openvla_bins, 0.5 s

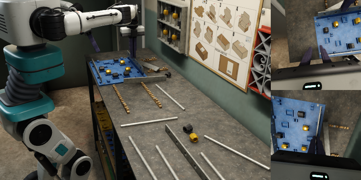R -13 -198 1526, 2 90 43, 96 -15 25, 5. L -235 -251 1616, 38 78 50, 29 41 -86, 36. Base. Camera 552, -2 -90 -43

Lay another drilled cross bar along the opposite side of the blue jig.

127 146 136 128 128 128 1 128 128 128 128 128 128 71 128 128 128
